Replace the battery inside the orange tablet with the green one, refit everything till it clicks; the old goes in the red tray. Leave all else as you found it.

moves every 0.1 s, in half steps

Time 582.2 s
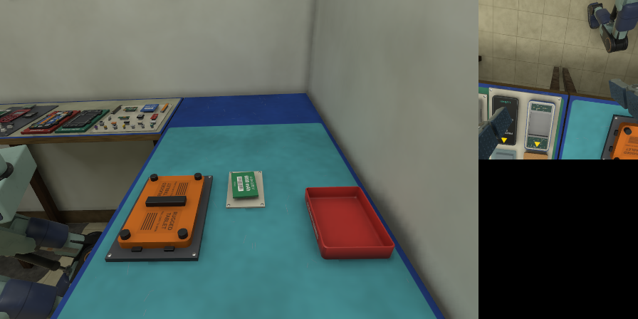C530 R409554287500600501463499593138e368468363

R500500500500500500460
R508504513500492500460
R521512532500480500460
R534520552500468500460
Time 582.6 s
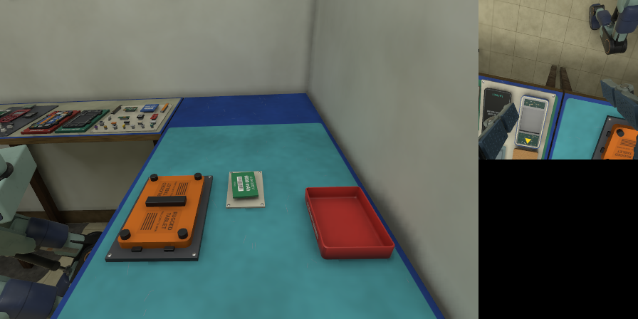C530 R412556292500600501453499588115e367467364

R544526568500462500460
R548528576500456500460
R550528581500452500460
R551528579500450500460
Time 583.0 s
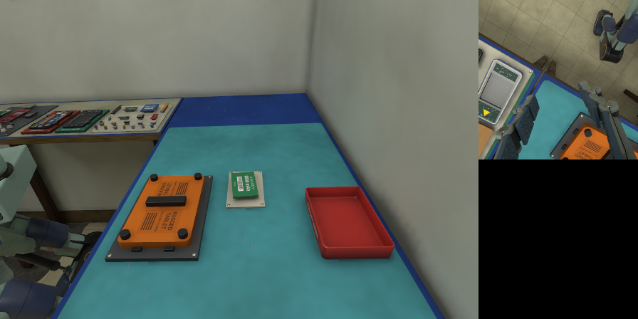C530 R423562309499600500426499567057e366466370

R551528579500446500468
R551530579501446498500
R549528578501450498500
R549530578500452500500
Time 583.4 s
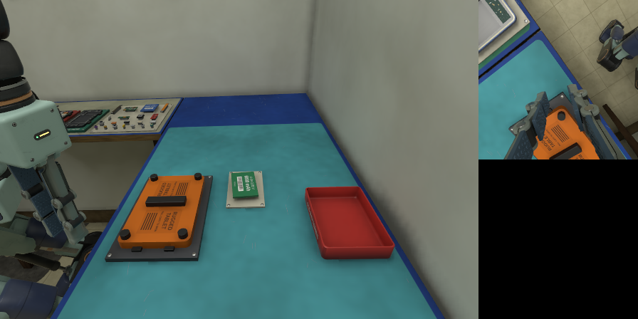C530 R434568326500600500406500533032e367465373

R550532576500456500500
R542534566501460498500
R529532547501466498500
R517524526500478500500
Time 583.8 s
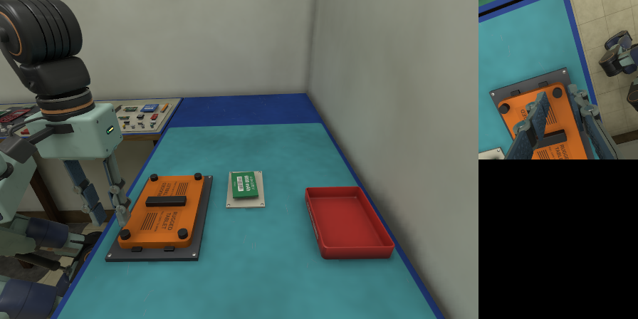C530 R442575339500600500400500505032e371467375

hold
R502502501503498499500
hold
hold
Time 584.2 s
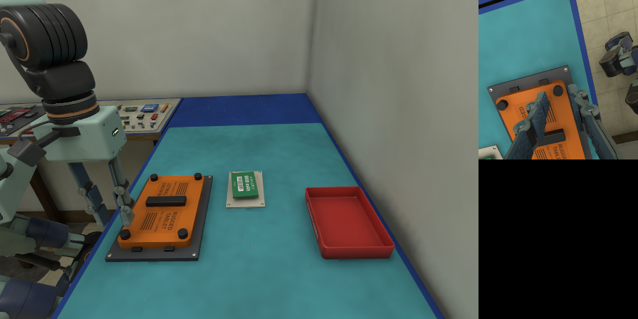C530 R442576339500600500400500503032e372467375

R499504502
R501530504
R503554509498498499500
R504548508
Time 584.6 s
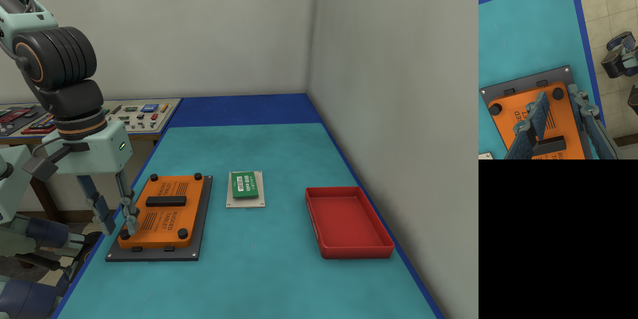C530 R443584340500600500400500502032e374468375

R501526503
R500510500
R500504500
R500502500
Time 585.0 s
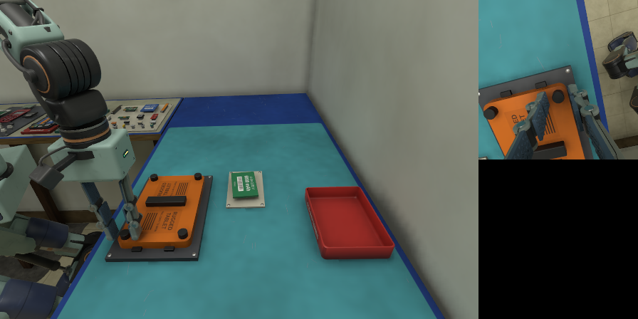C530 R443586341500600500400500502032e376469374

hold
R500500500500500500474
hold
hold
hold
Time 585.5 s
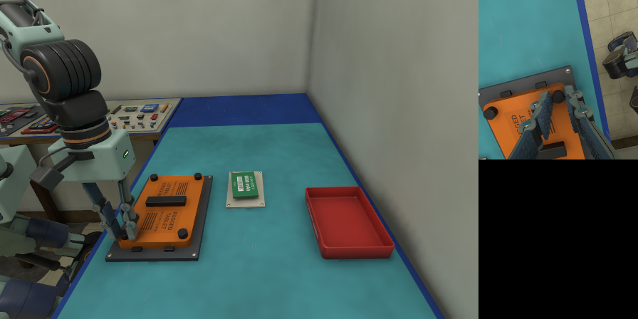C530 R443586341500600500400500502018e376469374

hold
hold
R500496500
R500488500
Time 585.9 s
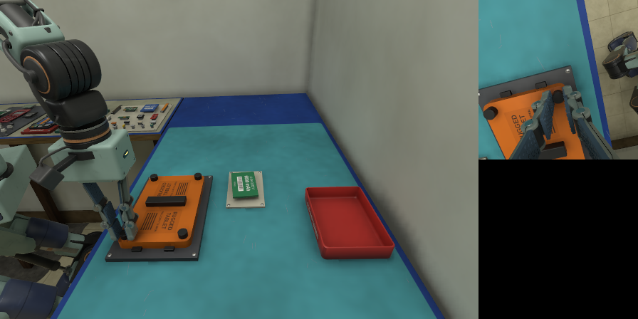C530 R443586341500600500400500502017e376469374

R500476500
R500460500
R500472500
R500490500
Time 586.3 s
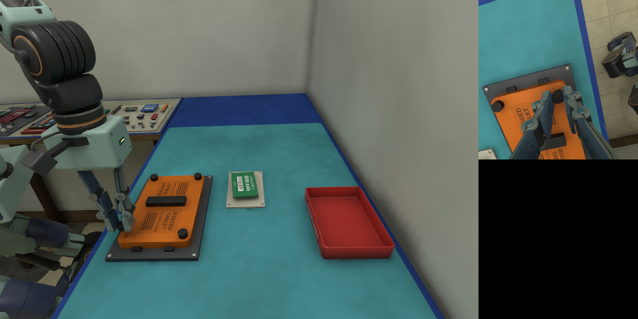C530 R443581341501600500400501502017e373468375

R500498500
hold
hold
R498502479
R497504455
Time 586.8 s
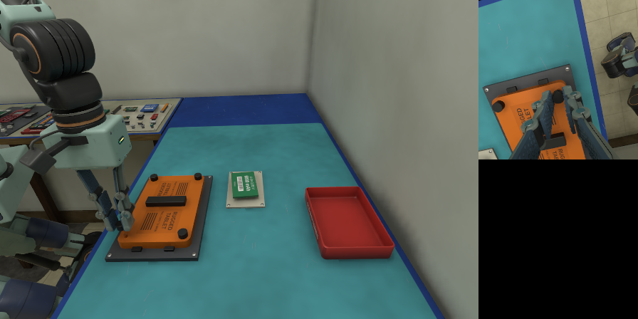C530 R443580339500600499400500502017e374468375

R498514439
R497526436
R499542456500502500500
R500552481
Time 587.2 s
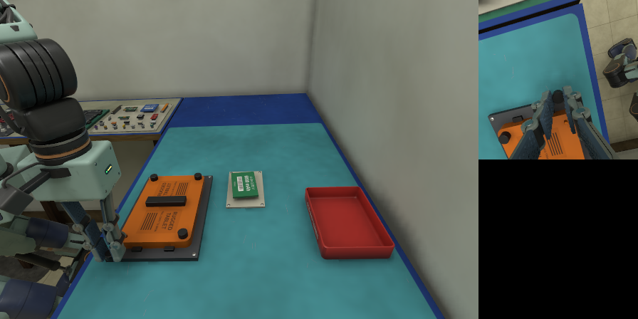C530 R442586327500600501400500503017e379472369

R500544494
R499530497
R500514500
hold
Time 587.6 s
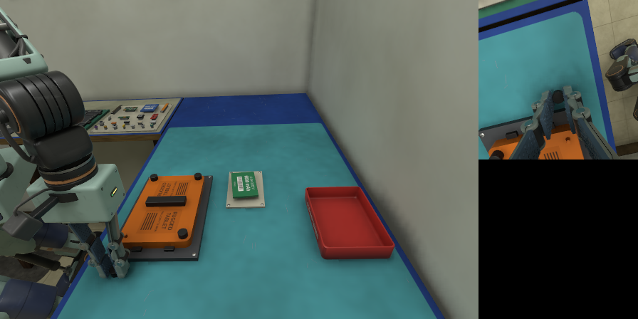C530 R442593326500600500400500503017e382474367

R499502502
hold
R500502500499500502511
hold
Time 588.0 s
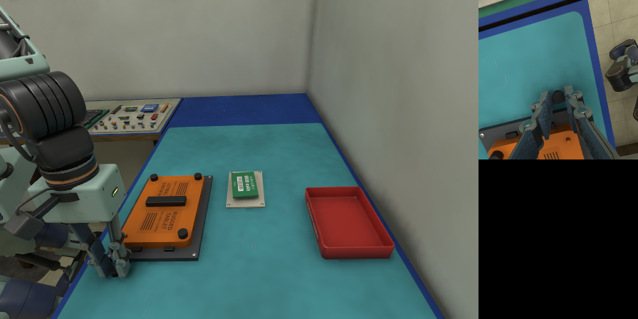C530 R442593326500600500400500503020e382474367

R500500500
hold
R500496500
R500486500
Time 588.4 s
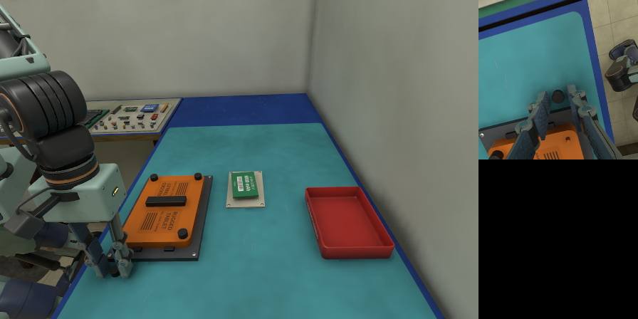C530 R442593326499600500400499503028e382474367

R502470501501500498504
R509454505
R520446510
R547462525
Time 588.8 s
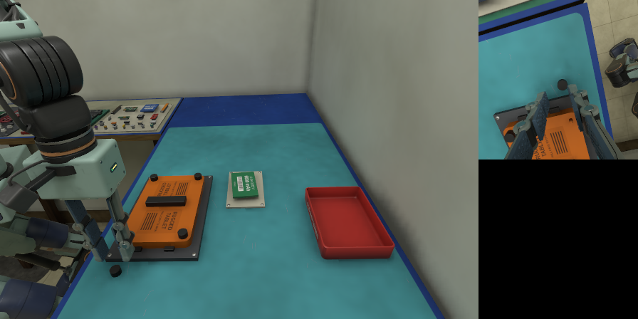C530 R445583328501600500400501503032e379472369

R570480537
R583494543
R586500541
R578506539
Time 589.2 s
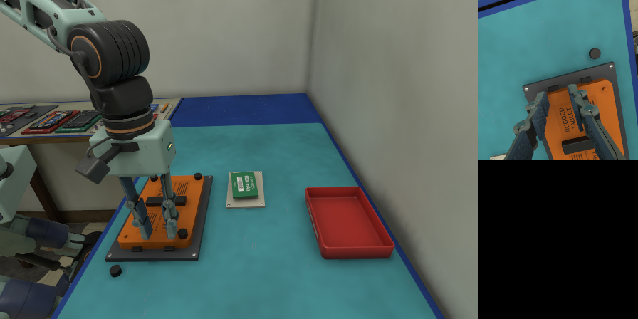C530 R461581336500600500400500503032e388477371

R561512532e543532511
R533520516e529522509
R511528504
R501518498
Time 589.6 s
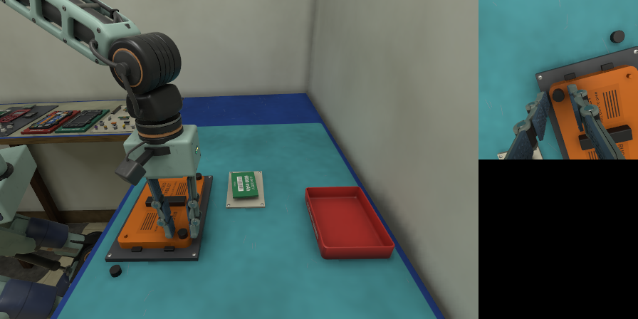C530 R470586340500600500400500503032e395482372

hold
hold
R500500500
R500500500500500500474
hold
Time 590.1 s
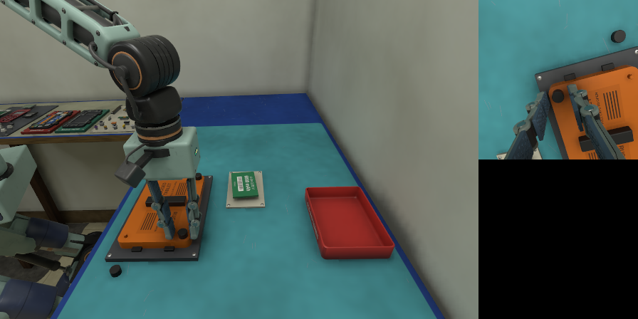C530 R470586340500600500400500503032e395482372

hold
hold
hold
hold
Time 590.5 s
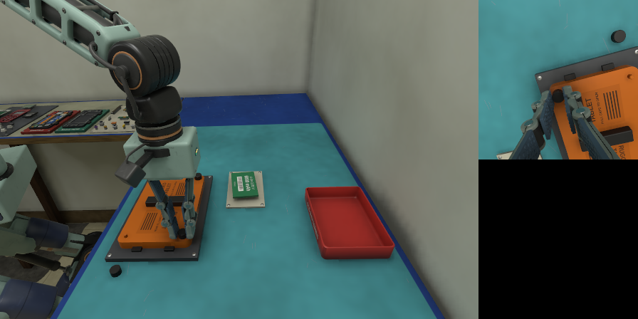C530 R470586340500600500400500503017e395482372

hold
R500492500
R500484500
R500470500
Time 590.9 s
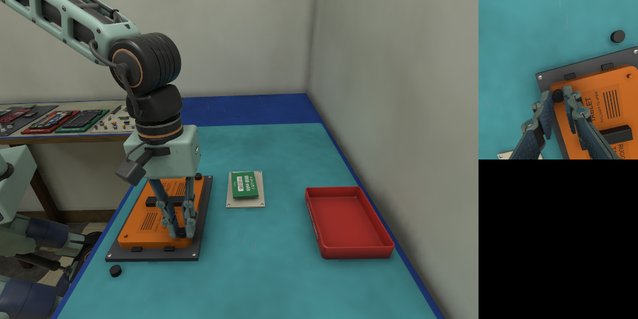C530 R470584340500600500400500503017e395482372

R498462499
R500480500
R500494500
hold
hold
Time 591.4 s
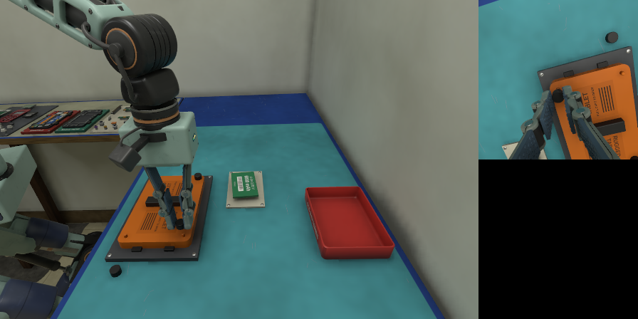C530 R470580340500600500400500503017e393481372

R498502479
R497504455
R498514441
R498528439500498500500
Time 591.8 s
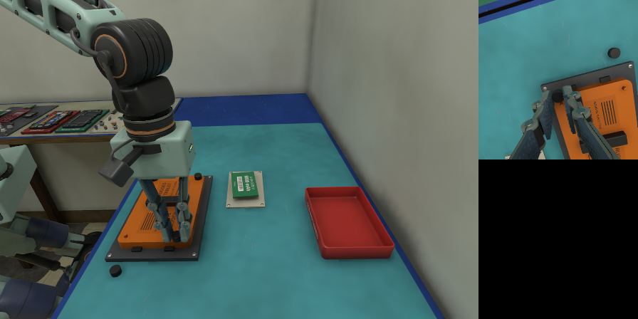C530 R469581332500600500400500503017e394483368

R499544458
R500550479
R500544494
R500530500
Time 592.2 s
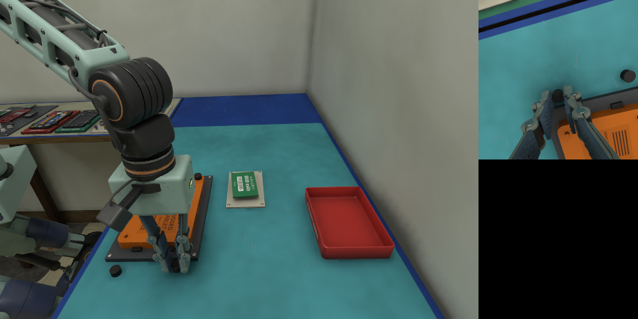C530 R469591326500600500400500502017e398487364

R499514502
R499504502
hold
hold
R499504502500500500511
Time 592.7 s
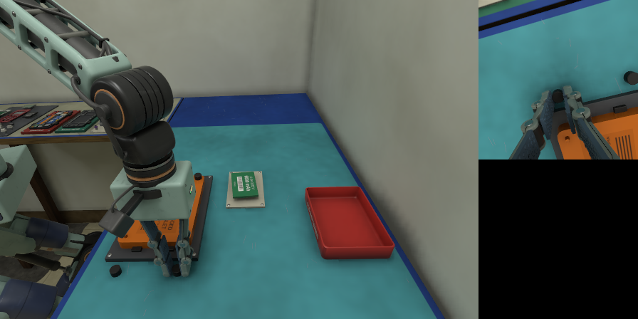C530 R469593326500600500400500502017e398488364

hold
hold
hold
R500492500
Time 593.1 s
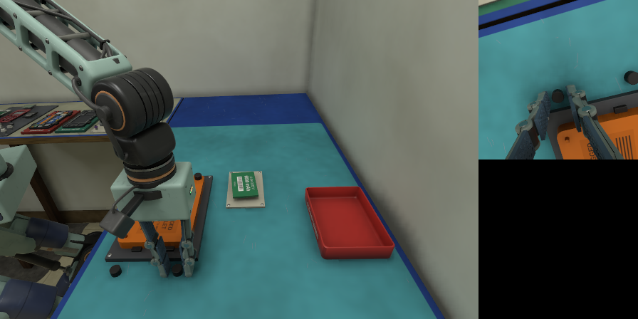C530 R469593326500600500400500502028e398488364

R500478500
R502460507500500500504
R500444519
R500450546
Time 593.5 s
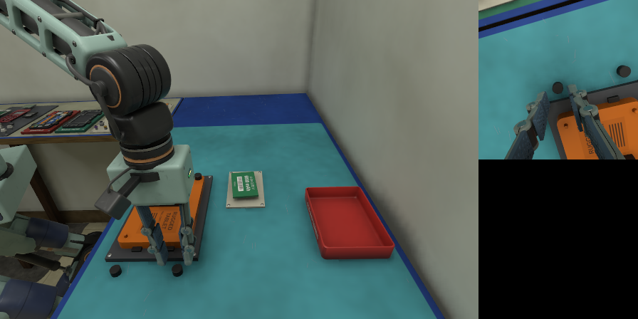C530 R469587327500600500400500502031e396485366

R502470580
R503490604
R503498610
R503500610
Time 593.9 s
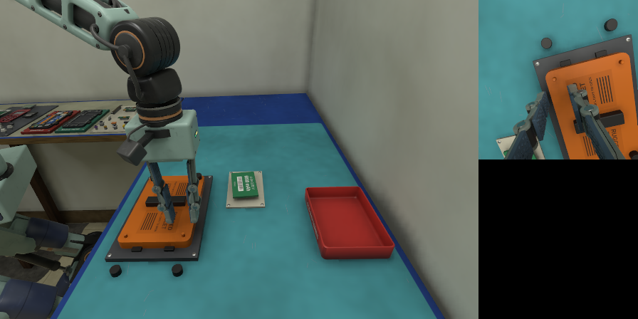C530 R470581348500600499400500502032e392479375

R504500608
R503500610
R503500610
R502502601502500501500e497496543
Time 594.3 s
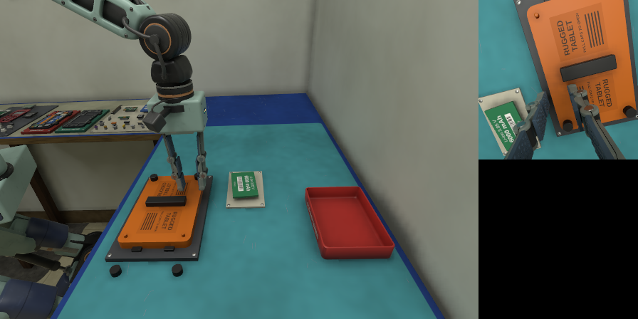C530 R470581369500600499400500502032e390477385

R501508590
R501516563
R502526526
R501526504
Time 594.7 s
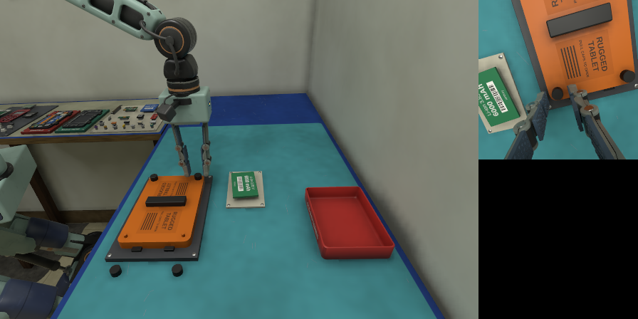C530 R471585386500600500400500502032e391478391

hold
R500502500
hold
hold
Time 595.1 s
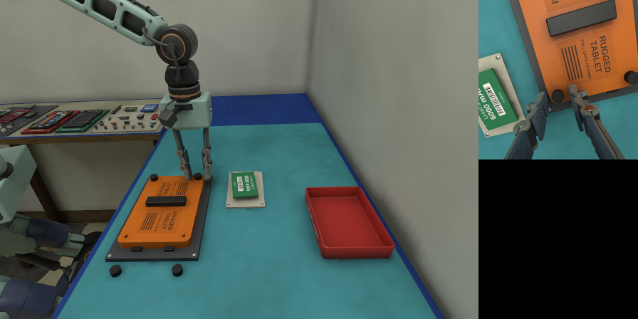C530 R471586386500600500400500502032e392478391

R500500500500500500474
hold
hold
hold
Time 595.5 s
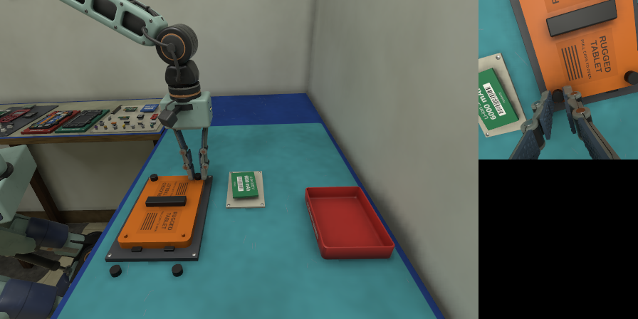C530 R471586386500600500400500502017e392478391

hold
hold
R498494499
R498488499
R498476499
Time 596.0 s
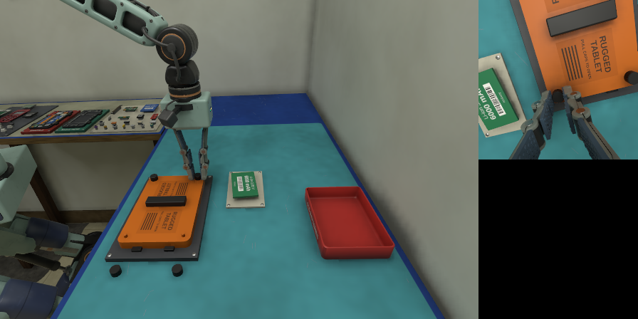C530 R471586386500600500400500502017e391478391

R498460499
R498460499
R502486501
hold
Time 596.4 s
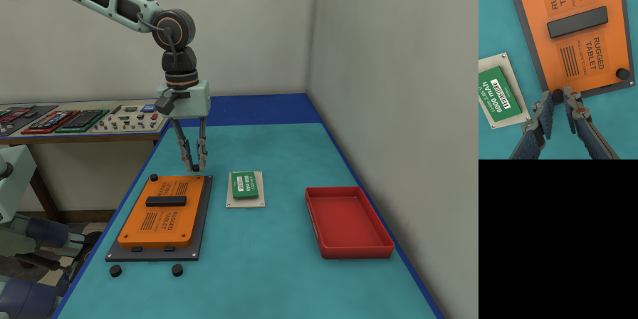C530 R470580386500600500400500502017e389476390

hold
hold
R499502523
R500504546
